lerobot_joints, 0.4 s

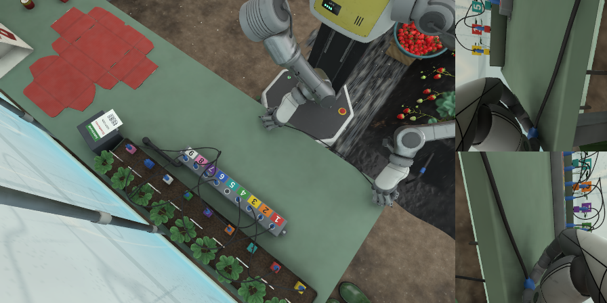R joints 106 5 -116 103 -121 90 -85, 494 -24 827, 22 -67 -71, 95 31 0, 0, tips 18 40 122, 18 65 123, 7 47 77, -11 43 69. L joints 2 80 -44 128 -9 -66 46, 488 496 827, 22 67 -71, -95 30 -1, 0, tips 18 -40 122, 19 -65 123, 7 -47 78, -11 -43 69. Torso joints 684. Base. Camera 932 191 1817, -23 -23 -95, -63 78 -3
{"right_j1.pos": 105.9, "right_j2.pos": 5.2, "right_j3.pos": -116.3, "right_j4.pos": 103.4, "right_j5.pos": -120.8, "right_j6.pos": 90.3, "right_j7.pos": -84.7, "right_grip.pos": 0, "right_thumb_x.pos": 18.0, "right_thumb_y.pos": 40.2, "right_thumb_z.pos": 121.9, "right_index_x.pos": 18.4, "right_index_y.pos": 65.5, "right_index_z.pos": 123.3, "right_middle_x.pos": 6.7, "right_middle_y.pos": 46.6, "right_middle_z.pos": 77.4, "right_ring_x.pos": -10.8, "right_ring_y.pos": 43.4, "right_ring_z.pos": 69.0, "left_j1.pos": 1.7, "left_j2.pos": 80.0, "left_j3.pos": -44.0, "left_j4.pos": 128.1, "left_j5.pos": -9.0, "left_j6.pos": -65.8, "left_j7.pos": 45.8, "left_grip.pos": 0, "left_thumb_x.pos": 17.9, "left_thumb_y.pos": -39.5, "left_thumb_z.pos": 122.0, "left_index_x.pos": 18.5, "left_index_y.pos": -65.1, "left_index_z.pos": 123.4, "left_middle_x.pos": 7.2, "left_middle_y.pos": -46.7, "left_middle_z.pos": 78.0, "left_ring_x.pos": -11.0, "left_ring_y.pos": -43.4, "left_ring_z.pos": 69.3, "t1.pos": 684.2, "forward.pos": 0.0, "left.pos": 0.0, "turn_left.pos": 0.0}

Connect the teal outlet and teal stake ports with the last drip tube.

{"right_j1.pos": 108.0, "right_j2.pos": 6.4, "right_j3.pos": -114.8, "right_j4.pos": 105.0, "right_j5.pos": -119.1, "right_j6.pos": 90.5, "right_j7.pos": -85.4, "right_grip.pos": 0, "right_thumb_x.pos": 18.0, "right_thumb_y.pos": 45.2, "right_thumb_z.pos": 120.5, "right_index_x.pos": 18.9, "right_index_y.pos": 60.6, "right_index_z.pos": 121.7, "right_middle_x.pos": 6.7, "right_middle_y.pos": 46.6, "right_middle_z.pos": 72.3, "right_ring_x.pos": -10.8, "right_ring_y.pos": 43.4, "right_ring_z.pos": 65.2, "left_j1.pos": 2.1, "left_j2.pos": 82.1, "left_j3.pos": -42.9, "left_j4.pos": 130.9, "left_j5.pos": -6.5, "left_j6.pos": -67.3, "left_j7.pos": 45.4, "left_grip.pos": 0, "left_thumb_x.pos": 17.8, "left_thumb_y.pos": -46.3, "left_thumb_z.pos": 119.7, "left_index_x.pos": 19.5, "left_index_y.pos": -58.5, "left_index_z.pos": 120.6, "left_middle_x.pos": 7.2, "left_middle_y.pos": -46.8, "left_middle_z.pos": 72.8, "left_ring_x.pos": -11.0, "left_ring_y.pos": -43.4, "left_ring_z.pos": 65.4, "t1.pos": 684.1, "forward.pos": 0.0, "left.pos": 0.0, "turn_left.pos": 0.0}
